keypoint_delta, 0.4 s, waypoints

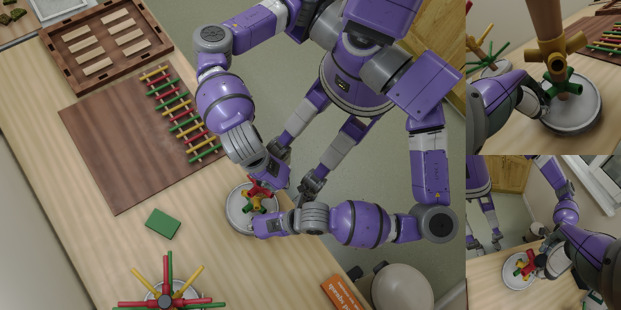R 138 998 374, -17 98 8, 95 19 -26, 36, tips 15 21 124, 24 72 125, 6 72 125, -10 40 66. L 159 1223 326, -2 97 26, 97 -4 22, 6, tips 15 -36 124, 24 -58 125, 6 -58 126, -10 -41 66. Base. Camera 1266, 6 92 40, 100 -6 0

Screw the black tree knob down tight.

R497501494515502512493499502t500504500i500495500m500495500r500500500 L501513500512498504497500501t500501500i500500500m501484507r500500500 B500500500
